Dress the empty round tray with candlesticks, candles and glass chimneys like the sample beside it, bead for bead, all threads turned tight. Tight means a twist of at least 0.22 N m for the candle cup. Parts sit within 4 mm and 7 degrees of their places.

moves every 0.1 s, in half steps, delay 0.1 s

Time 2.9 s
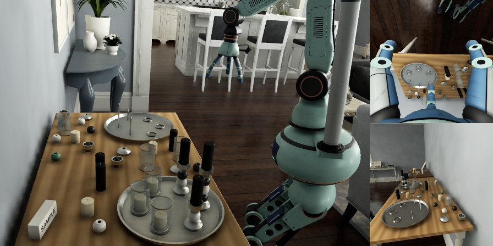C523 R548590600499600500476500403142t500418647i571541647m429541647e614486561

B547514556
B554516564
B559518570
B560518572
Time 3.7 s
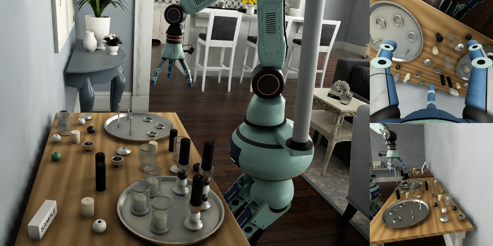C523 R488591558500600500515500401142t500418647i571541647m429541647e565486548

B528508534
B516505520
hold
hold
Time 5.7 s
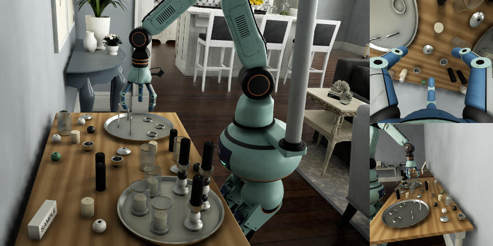C523 R463615545501600500500500400090t500442647i544525647m456525647e530496543

R469560493501512502500t500508500i496498500m504498500
R471560494502512501500t500509500i497498500m503498500
R474562495500512500500t500504500i499500500m501500500
R476562495499512502500t500506499i488493498m512493498
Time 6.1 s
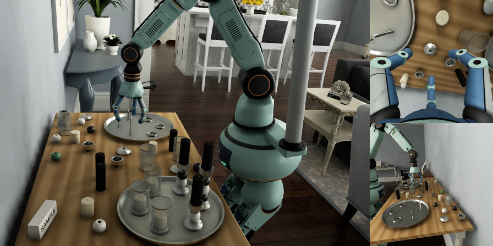C523 R457629544501600500490500400077t500452647i540523647m460523647e518503543

R476564495499512502500t500503500i499499500m501499500
R480564496499512502500t500508499i491494498m509494498
R486566498500512500500t500501501i505503501m495503501
R490558499500512500500
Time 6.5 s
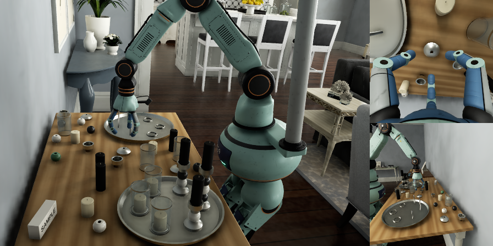C523 R452643543500600500481500402064t500457646i534519646m466519646e507512542

R496548499499510502500
R500534500t500499500
R500522500500502500500i501500500
R500512500
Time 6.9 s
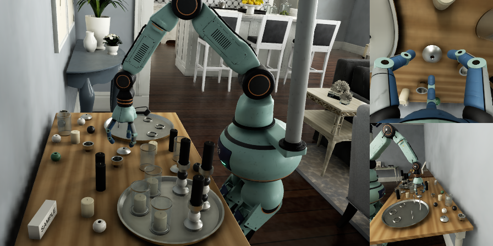C523 R452651543500600500476500403074t500455647i539523647m461523647e503517542

hold
hold
hold
R499510496
R498520493
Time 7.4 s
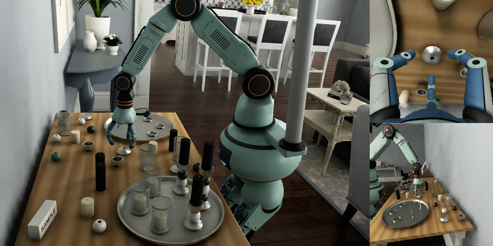C523 R452652543500600500476500403074t500455647i539522647m461523647e502518542

R499530496
R500536500
R500534500
R500524500t500506500i494497500m505497500
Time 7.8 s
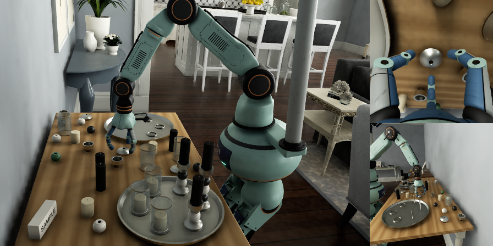C523 R452659542500600500476500403074t500455647i539522647m461523647e498523542

R500516500t500512500i489494500m511494500
R500508500t500512500
Rt500513500i489494500m511494500
R502504501t500506500i495497500m510494500
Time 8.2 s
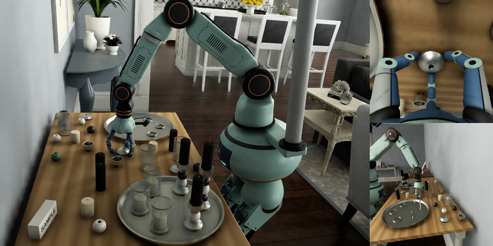C523 R451662542500600500476500403055t500466647i531518647m468519647e497524542

Rt500500499i499499500m505497500
R502504501502500501500t500504498i494497498m504497498
Rt500509497i489494496m509494496
Rt500514496i484491494m514492494
